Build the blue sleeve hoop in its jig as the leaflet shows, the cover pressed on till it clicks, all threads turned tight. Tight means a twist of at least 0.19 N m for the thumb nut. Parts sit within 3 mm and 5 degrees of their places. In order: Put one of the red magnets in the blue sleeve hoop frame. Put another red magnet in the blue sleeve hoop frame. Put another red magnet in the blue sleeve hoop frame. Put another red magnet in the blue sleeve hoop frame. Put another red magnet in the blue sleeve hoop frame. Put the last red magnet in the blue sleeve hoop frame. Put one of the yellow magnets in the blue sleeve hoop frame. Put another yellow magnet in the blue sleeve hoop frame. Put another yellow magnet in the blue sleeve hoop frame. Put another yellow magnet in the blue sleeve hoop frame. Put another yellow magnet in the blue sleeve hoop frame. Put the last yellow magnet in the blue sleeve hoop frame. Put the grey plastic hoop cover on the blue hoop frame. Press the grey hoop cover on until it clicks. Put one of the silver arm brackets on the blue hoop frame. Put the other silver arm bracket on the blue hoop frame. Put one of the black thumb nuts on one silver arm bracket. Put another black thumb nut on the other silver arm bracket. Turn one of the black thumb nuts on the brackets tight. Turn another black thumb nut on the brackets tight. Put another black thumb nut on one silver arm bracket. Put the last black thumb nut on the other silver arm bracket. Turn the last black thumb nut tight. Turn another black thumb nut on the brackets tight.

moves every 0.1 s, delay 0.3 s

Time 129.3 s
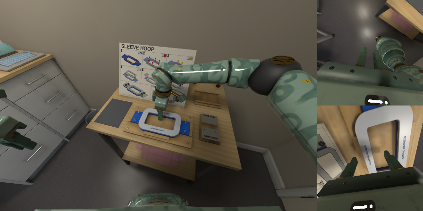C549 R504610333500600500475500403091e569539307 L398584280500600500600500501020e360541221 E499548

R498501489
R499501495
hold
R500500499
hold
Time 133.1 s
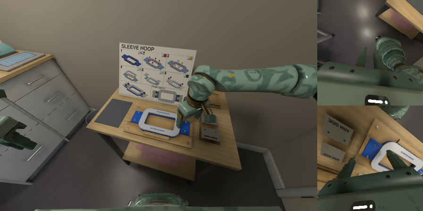C549 R535604315500600500409500458092e603538294 L398583280500600500600500501020e360541221 E499548

R533510491500525499500
R519516495500515499500
R508515498
R502509500
R500504500500500500500
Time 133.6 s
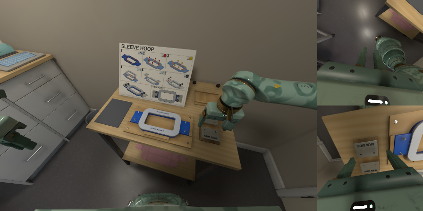C549 R558605309500600500402499520092e622541276 L398583280500600500600500501020e360541221 E499548

hold
hold
R499507497
R498514496
R498517497
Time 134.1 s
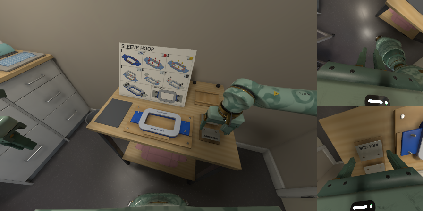C549 R560610308500600500403500525092e623543274 L398583280500600500600500501020e360541221 E499548

R500515498
R500509499
hold
hold
R500500500500500500478
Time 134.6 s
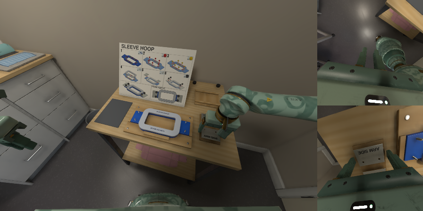C549 R560616307500600500403500525092e622546275 L398583280500600500600500501020e360541221 E499548

hold
hold
hold
hold
hold
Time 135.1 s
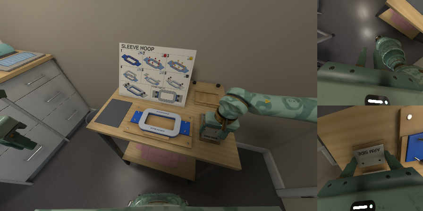C549 R560617307500600500403500525079e622547275 L398583280500600500600500501020e360541221 E499548

R500493499
R500484499500499500500
R498471500500494500500
R495464501500487500500
R489473503500474500500
R484489505500461500500
R482498506500455500500
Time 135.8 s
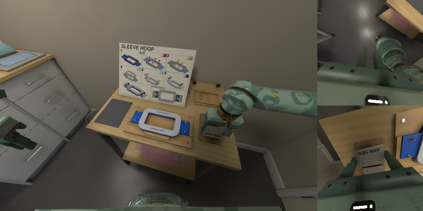C549 R559609307500600500402500519079e623544274 L398583280500600500600500501020e360541221 E499548

R481499506500454500500
R481499505500455500500e484490517
R481499506500454500500e485489516
R482500506500455501500e483491515
R483501505500458501500
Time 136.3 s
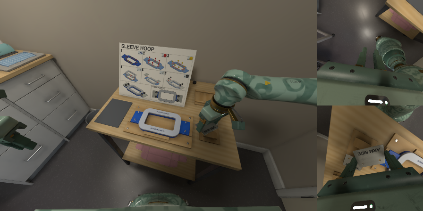C549 R551604310500600500414500449079e617538282 L398583280500600500600500501020e360541221 E499548

R487506504501468500500
R491513501501478500500
R496512500500489500500
R499507500
R500502500
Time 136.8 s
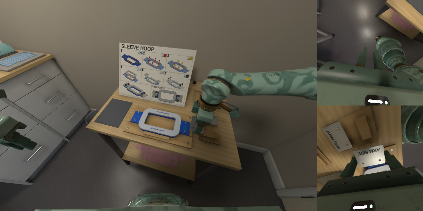C549 R542606313501600500469500405079e609534289 L398583280500600500600500501020e360541221 E499548

hold
hold
R493501501
R487502502
R484502502500501500500
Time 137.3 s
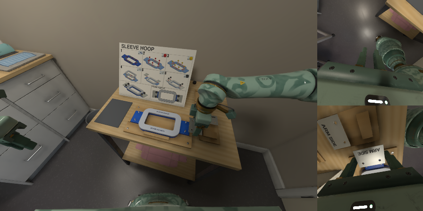C549 R542609313500600500474500403079e607536291 L398583280500600500600500501020e360541221 E499548

R486502501
R492503500
R498504500
R500506500
R501507500
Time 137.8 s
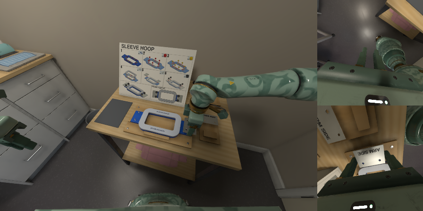C549 R535610314501600500473500404079e602537294 L398583280500600500600500501020e360541221 E499548

R500508499
R500508499
R500505500
hold
hold
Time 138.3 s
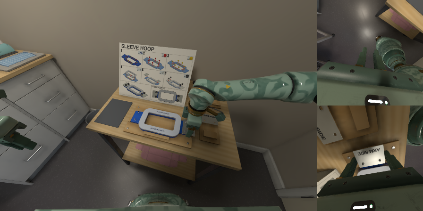C549 R535614314500600500473500404079e601539295 L398583280500600500600500501020e360541221 E499548

hold
R500500499500500500510
R500500499500500500509
hold
hold
R500496500
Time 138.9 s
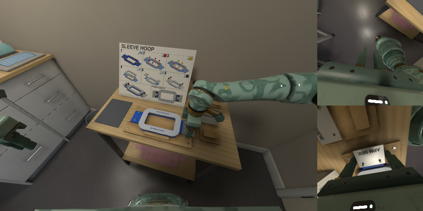C549 R535615314500600500473500404089e601540295 L398583280500600500600500501020e360541221 E499548

R500489500
R500480500
R501470500
R501469499
R500477499
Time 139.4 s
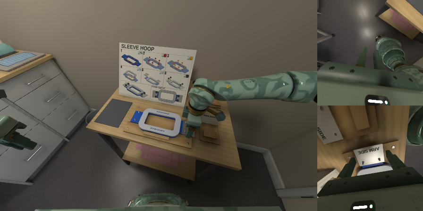C549 R535612314500600500473500404088e601539295 L398583280500600500600500501020e360541221 E499548

R500488499
R500495500
hold
hold
hold
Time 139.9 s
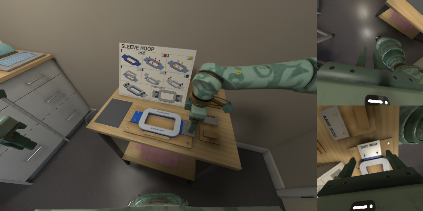C549 R535601314500600500473500404088e603532294 L398583280500600500600500501020e360541221 E499548

B498494494
B493485484
B488475473
B484466464
B481460458
B479457455
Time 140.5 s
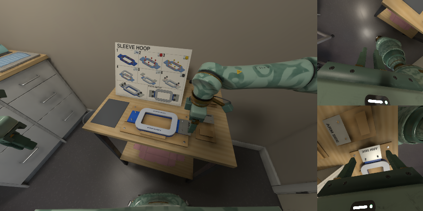C549 R535601314501600500473500404088e601532295 L398584280500600500600500501020e360541220 E500548

B479457455
B480460457
B483466463
B488474472
B493484483
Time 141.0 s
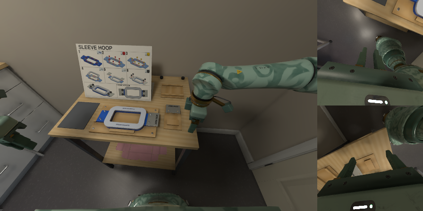C549 R535601314500600500473500404088e599532296 L398583280500600500600500501020e357541219 E499548

hold
hold
hold
hold
hold
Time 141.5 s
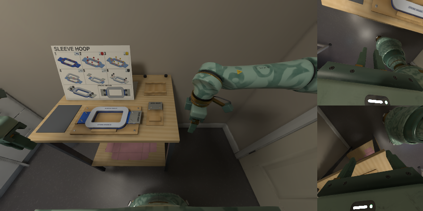C549 R535601314500600500473500404088e602532294 L398583280499600500600501501020e360541221 E499548

E504500
E524500
E553500
E578500
E586500
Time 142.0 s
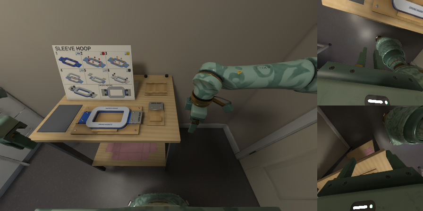C549 R536601314500600500472500404088e603532293 L399583281500600500600500500020e360541222 E500548

E571500
hold
hold
hold
hold
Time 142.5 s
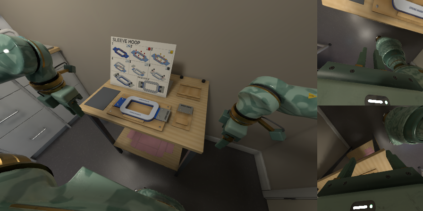C549 R563601295500600500440500420088e619532251 L424583314500600500593500464020e366541272 E521548

hold
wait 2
L507501501500506500540
L517502503500513500540
L531505507500524500540
L542507510500533500539
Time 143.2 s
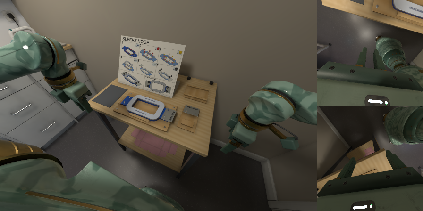C549 R566601292500600500436500423088e619532246 L427583317500600500592500460020e368541278 E523548

L549508511500538500500
L552508511500540500500
L553508511500540499500
L552508511501540499500e543497543
L552508511501541499500
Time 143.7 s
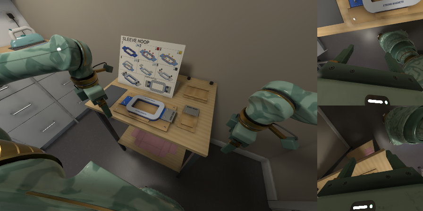C549 R566601292500600500436500423088e619532246 L441586320499600500569500428092e377538297 E523548

L553508512500541499500
L553508512500541499500
L553508511501541499500
L553508511501541499500
L553508512501541500500
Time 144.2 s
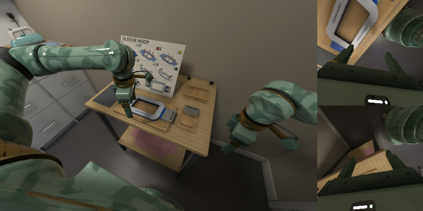C549 R566600292500600500436500423088e619532246 L472591327499600500495500400092e401537319 E523548

L553507512501541500500
L553508512500541499500
L552508512500540499500
L552508512501540499500
L552508512501540499500
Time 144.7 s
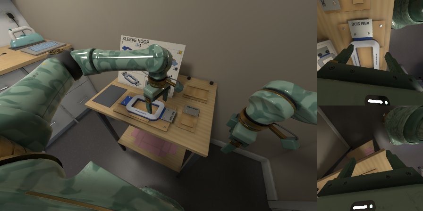C549 R566600292500600500436500423088e619532246 L500596333499600500428499430092e428544330 E523548

L553508512501541499500
L552507512501540499500
L549508511501538499500
L536514509501529499500
L521519505501517499500
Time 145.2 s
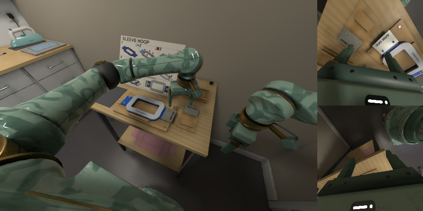C549 R566600292500600500436500423088e619532246 L527600339499600499400499497092e457553329 E523548

L509516503501507499500
L502510502
hold
L499500500501500500500
hold
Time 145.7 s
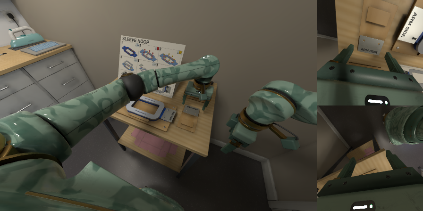C549 R566600292500600500436500423088e619532246 L544608343500600499408500540092e475559321 E523548

hold
L499504500
L499508499
L498514498
L498516498500501500500
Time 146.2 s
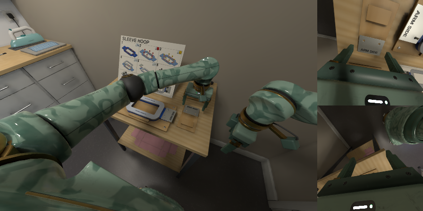C549 R566601292500600500436500423088e619532246 L544609343500600500408500540092e475559321 E523548

L498514499
L500509499
L500504499
hold
hold
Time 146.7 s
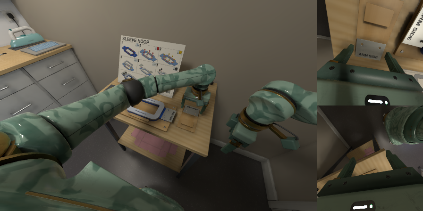C549 R566601292500600500436500423088e619532246 L543616343500600500409500541092e474563320 E523548

L500500500500500500478
hold
hold
hold
hold
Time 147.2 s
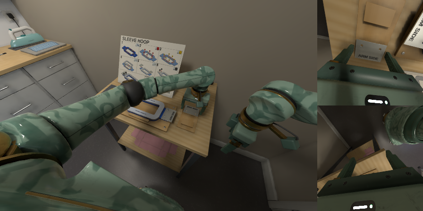C549 R566600292500600500436500423088e619532246 L543617343500600500409500541079e475564320 E523548

hold
L499491499
L498480499500499500500
L491468501500495500500
L481462503500490500500
L464473506500481500500
L450490509500473500500
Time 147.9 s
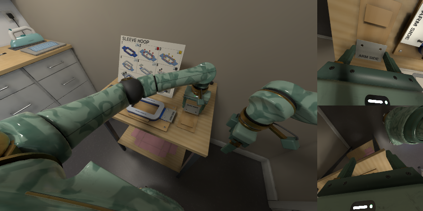C549 R566601292500600500436500423088e619532246 L542612342500600500408500540079e474562321 E523548

L443499510499469500500
L442500510499468500500
L442500509499469500500
L442499509499469500500
L441499510499468501500
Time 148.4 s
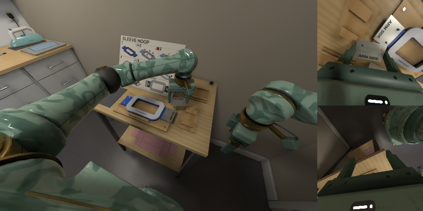C549 R566601292500600500436500423088e619532246 L520603346501600501400501499079e453556329 E523548

L442500510499468501500
L443500510499468500500
L442499510499468500500
L443499510500469500500
L446500509500471500500
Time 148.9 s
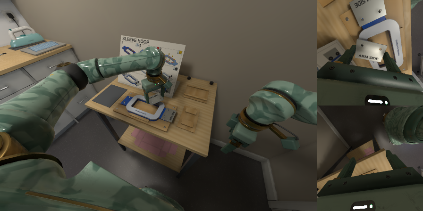C549 R566601292500600500436500423088e619532246 L490603352500600500417500445079e425553328 E523548

L456506507500476500500
L469512505500483501500
L484512503500491501500
L495508501
hold
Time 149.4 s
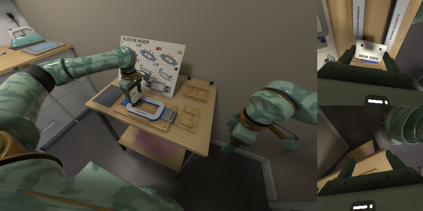C549 R566600292500600500436500423088e619532246 L463605356501600501454501411079e403550320 E523548

L500501499500500500500
hold
hold
L494500502
L486500505
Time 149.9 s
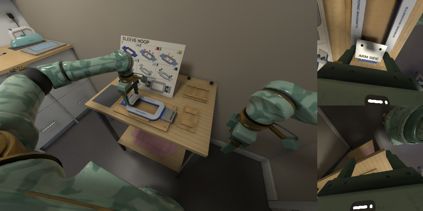C549 R566600292500600500436500423088e619532246 L461608357500600500459500409079e400551318 E523548

L476501508
L471502510
L475502509
L484501506
L493502502
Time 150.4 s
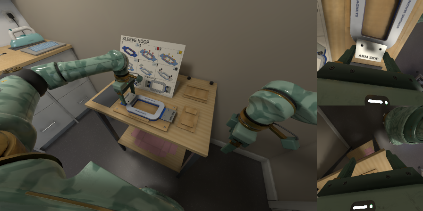C549 R566600292500600500436500423088e619532246 L453609359500600500459500409079e397551316 E523548

L498504500
L500506499
L500507499
L500508500
L500508500
